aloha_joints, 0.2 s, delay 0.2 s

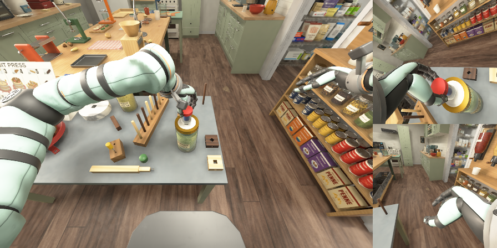R joints 29 68 18 125 96 -110 121, 489 -351 315, 41 50 -77, 77 -64 0, 19, tips 13 18 104, 13 61 105, 6 36 62. L joints 87 44 -54 116 95 -97 80, 464 -3 240, 0 -1 -100, -79 61 0, 39, tips 13 -12 104, 20 -63 105, 5 -63 106. Torso joints 222. Base. Head 0 42. Camera 155 -2 539, 63 0 -77, 0 -100 0
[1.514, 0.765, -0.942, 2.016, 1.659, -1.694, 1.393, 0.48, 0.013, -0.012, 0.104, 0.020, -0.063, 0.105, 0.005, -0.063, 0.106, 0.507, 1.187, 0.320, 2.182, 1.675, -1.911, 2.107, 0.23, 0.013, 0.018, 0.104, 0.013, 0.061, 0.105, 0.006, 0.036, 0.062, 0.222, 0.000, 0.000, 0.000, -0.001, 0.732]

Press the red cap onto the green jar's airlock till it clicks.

[1.518, 0.752, -0.946, 2.001, 1.654, -1.693, 1.390, 0.29, 0.014, -0.025, 0.102, 0.019, -0.056, 0.104, 0.005, -0.057, 0.103, 0.505, 1.185, 0.323, 2.181, 1.675, -1.911, 2.104, 0.24, 0.013, 0.017, 0.104, 0.013, 0.061, 0.105, 0.006, 0.037, 0.062, 0.222, 0.000, 0.000, 0.000, -0.003, 0.731]
